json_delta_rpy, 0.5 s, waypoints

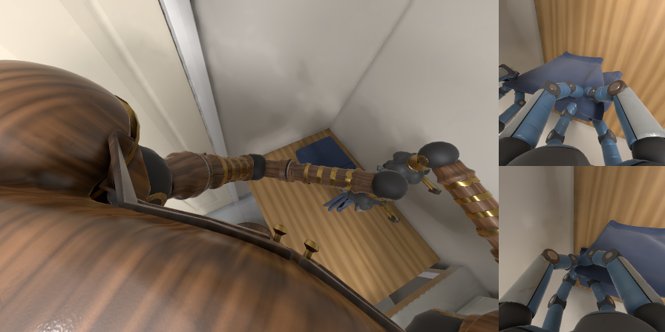R 655 -405 278, 31 -17 -93, -15 96 -23, 6, tips 0 -12 174, 11 -4 172, -5 14 174, -12 1 174. L 488 -287 280, 31 -17 -93, -94 -21 -28, 15, tips 0 16 173, 14 6 173, 0 -18 175, -15 -3 173. Base. Camera 94 22 971, 39 21 -90, 46 -89 -1

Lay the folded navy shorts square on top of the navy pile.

{"right": {"position": {"x": 0.0, "y": 0.0, "z": 2.0}, "rotation": {"roll": -0.1, "pitch": -0.2, "yaw": -0.1}, "grip": 0.00, "thumb": {"thumb_x": 0.0, "thumb_y": 17.4, "thumb_z": -13.0}, "index": {"index_x": -25.6, "index_y": 3.7, "index_z": -18.5}, "middle": {"middle_x": 4.2, "middle_y": -29.0, "middle_z": -22.5}, "ring": {"ring_x": 29.4, "ring_y": -1.0, "ring_z": -22.3}}, "left": {"position": {"x": -3.6, "y": 2.6, "z": 0.0}, "rotation": {"roll": 0.0, "pitch": 0.0, "yaw": -0.5}, "grip": 0.00, "thumb": {"thumb_x": 0.0, "thumb_y": -14.1, "thumb_z": -9.9}, "index": {"index_x": -25.7, "index_y": -5.3, "index_z": -19.1}, "middle": {"middle_x": 0.1, "middle_y": 30.1, "middle_z": -20.8}, "ring": {"ring_x": 25.6, "ring_y": 3.0, "ring_z": -18.8}}, "base": {"forward": 58.0, "left": -34.6, "turn_left": 0.4}}
